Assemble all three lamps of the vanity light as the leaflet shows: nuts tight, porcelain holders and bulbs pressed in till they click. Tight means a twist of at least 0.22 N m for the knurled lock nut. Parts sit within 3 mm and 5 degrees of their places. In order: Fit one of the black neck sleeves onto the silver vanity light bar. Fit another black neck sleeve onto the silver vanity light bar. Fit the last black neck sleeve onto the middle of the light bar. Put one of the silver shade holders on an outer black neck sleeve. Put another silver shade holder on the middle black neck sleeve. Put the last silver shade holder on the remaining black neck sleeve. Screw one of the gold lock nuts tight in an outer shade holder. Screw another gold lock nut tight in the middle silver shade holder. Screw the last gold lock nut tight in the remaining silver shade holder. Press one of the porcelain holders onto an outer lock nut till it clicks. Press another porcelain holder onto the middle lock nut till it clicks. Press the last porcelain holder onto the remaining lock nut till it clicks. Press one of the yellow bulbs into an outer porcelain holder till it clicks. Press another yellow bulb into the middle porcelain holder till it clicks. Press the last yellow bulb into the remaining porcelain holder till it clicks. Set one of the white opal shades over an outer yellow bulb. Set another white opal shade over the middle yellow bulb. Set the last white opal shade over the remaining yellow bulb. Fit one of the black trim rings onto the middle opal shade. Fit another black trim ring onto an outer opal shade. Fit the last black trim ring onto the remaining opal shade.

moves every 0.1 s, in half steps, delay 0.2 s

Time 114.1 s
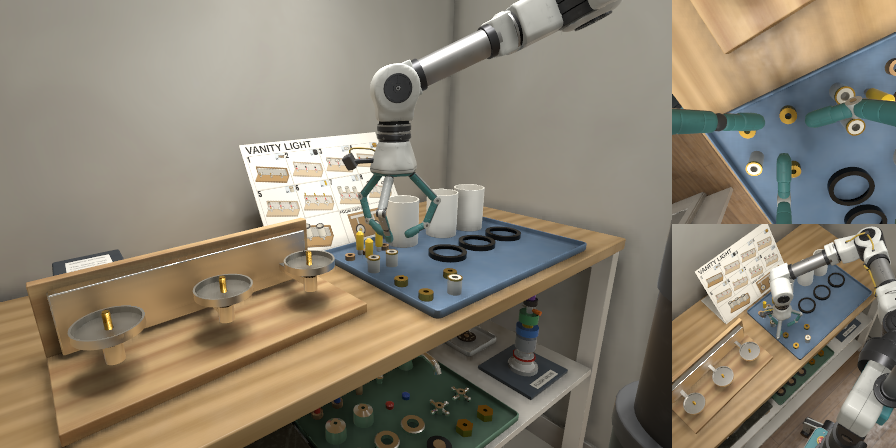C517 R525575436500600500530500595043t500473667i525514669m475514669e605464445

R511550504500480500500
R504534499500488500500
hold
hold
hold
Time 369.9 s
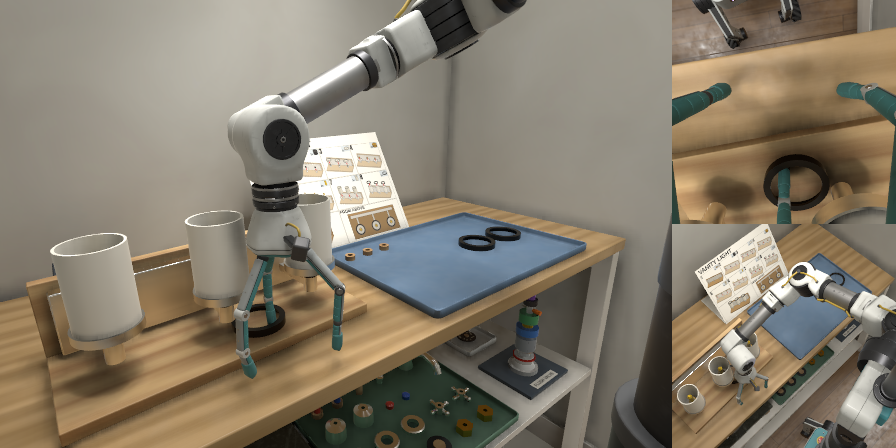C517 R479587379500600500400500507129t500429700i562535700m438536700e544475426

R537498479e510494509
R537498478
R537498478
R535498478
R535498478
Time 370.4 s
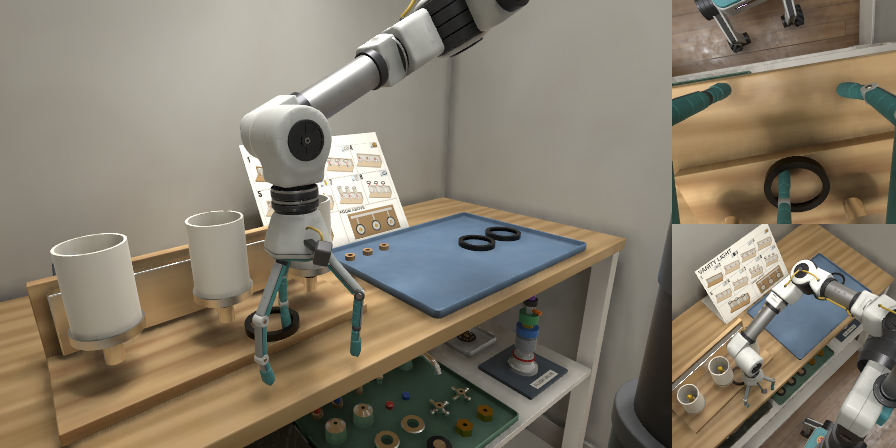C517 R486587375500600500400500507129t500429700i562535700m438536700e546474428

R533498480
R524498486
R513496492
R500488498
R490480502
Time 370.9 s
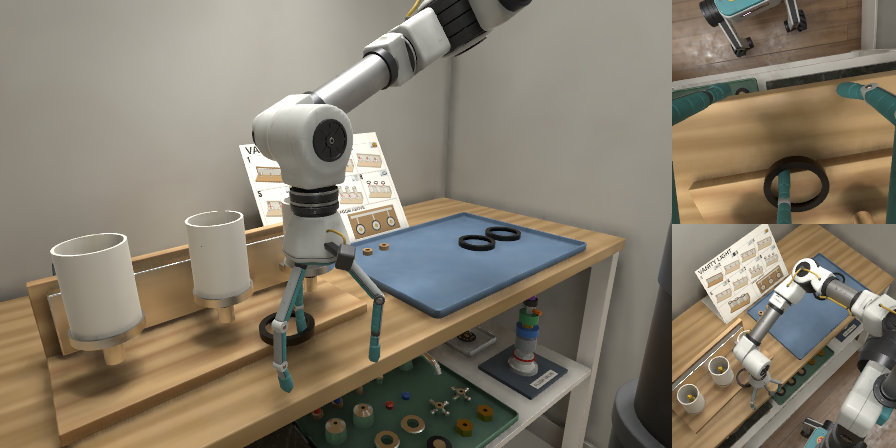C517 R492587372500600500400500507129t500429700i562535700m438536700e547474429

R488470502
R490466502
R494472501
hold
hold
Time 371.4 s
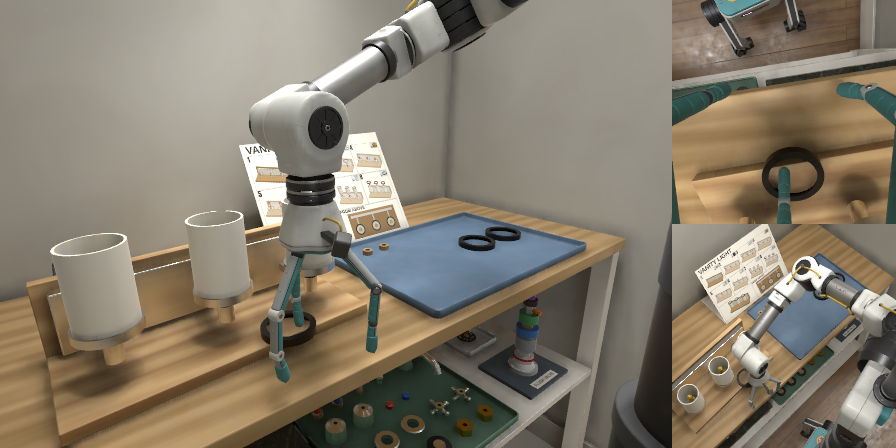C517 R490582373500600500400500507129t500429700i562535700m438536700e547471430

hold
hold
R490498512t500501500i498499500m501499500
R478498528t500507500i493497500m506496500
R468498548t500511500i490495500m509494500
R461498559t500511500i490495500m510494500
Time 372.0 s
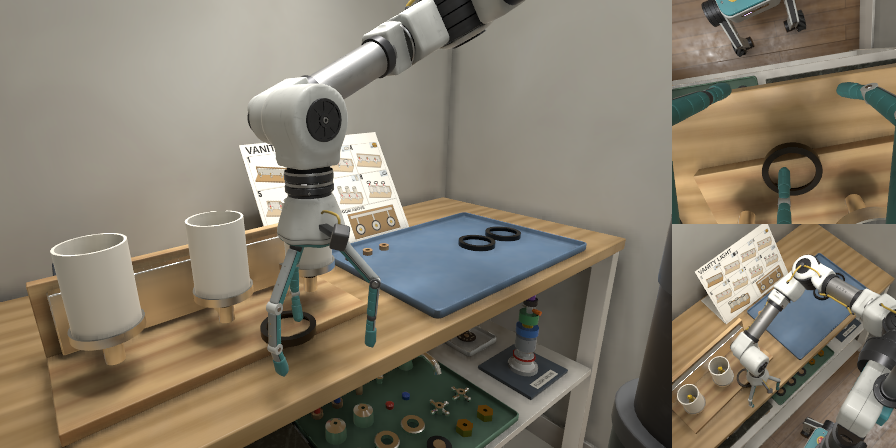C517 R489581374500600500400500507128t500430700i561535700m439536700e547471430

R458498564t500501500i498499500m502499500
R458498562t500505500i492495500m508496500
R461498555t500503500i498498500m503498500
R465500546t500503500i496498500m504498500
R473508533t500508499i491495499m509494499
